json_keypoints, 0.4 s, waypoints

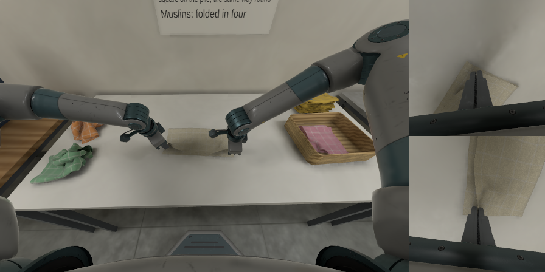R 523 -127 27, 27 -7 -96, 96 -7 28, 2. L 545 190 29, 27 -11 -96, 77 63 14, 2. Base. Head 0 49. Camera 134 1 575, 66 0 -75, 0 -100 0
{"right": {"points": [490.1, -118.3, 142.5, 512.2, -126.3, 24.3, 533.0, -127.9, 30.3]}, "left": {"points": [513.1, 203.1, 143.7, 553.3, 196.9, 30.2, 536.6, 183.2, 27.2]}, "base": [0.0, 0.0, 0.000], "head": [-0.001, 0.850]}

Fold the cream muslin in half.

{"right": {"points": [490.7, -119.1, 141.4, 512.7, -127.0, 23.3, 531.9, -128.4, 28.7]}, "left": {"points": [511.7, 203.1, 142.0, 551.3, 196.1, 28.5, 536.2, 183.3, 25.8]}, "base": [0.0, 0.6, 0.000], "head": [-0.001, 0.848]}
